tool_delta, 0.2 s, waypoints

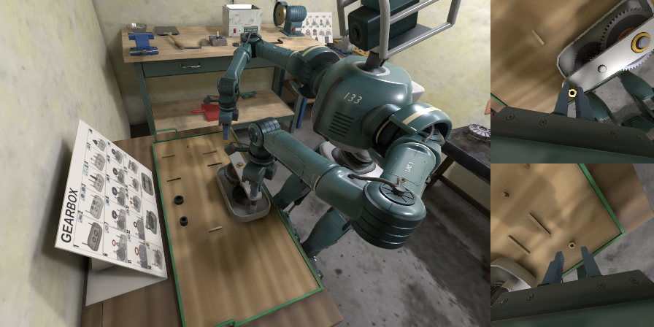R -39 600 828, -1 100 0, 11 0 99, 34. L 67 537 471, 0 100 0, 48 0 88, 13. Base. Camera 676, 4 68 73, 100 -7 0

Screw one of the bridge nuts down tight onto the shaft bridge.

R500500500 L499499501500500529487 B500500500
